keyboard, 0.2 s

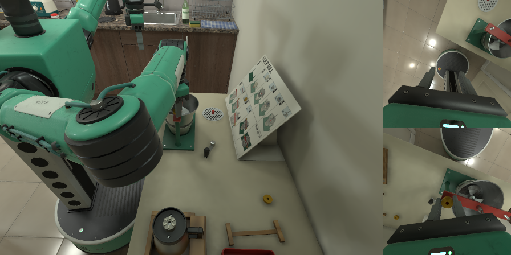R -46 430 545, 0 100 0, -48 0 88, 29. L -214 312 856, -1 100 -1, 24 -1 -97, 60. Base. Camera 624, 1 68 73, 100 -2 0

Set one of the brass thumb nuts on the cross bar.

R> d1 f4 x29
